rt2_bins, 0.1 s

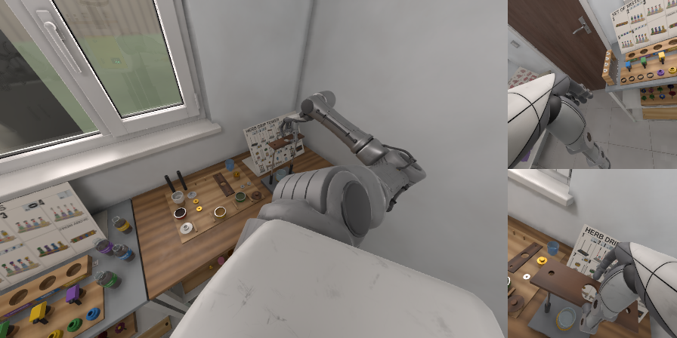R 219 -775 306, 7 20 -98, 84 -54 -5, 30, tips 14 18 124, 17 79 123, 7 49 67, -11 46 60. L 451 510 373, 0 0 -100, -100 0 0, 104, tips 9 10 133, 25 -112 135, 6 -113 135, -11 -113 131. Base. Head -66 44. Camera 84 -76 774, 29 -66 -70, -91 -40 0

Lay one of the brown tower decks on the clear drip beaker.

0 128 128 124 129 128 128 219 128 128 128 128 128 128 128 128 128 128 128 128 128 128 128 128 128 128 0 128 128 128 128 128 128 128 128 128 128 128 128 128 128 128 128 128
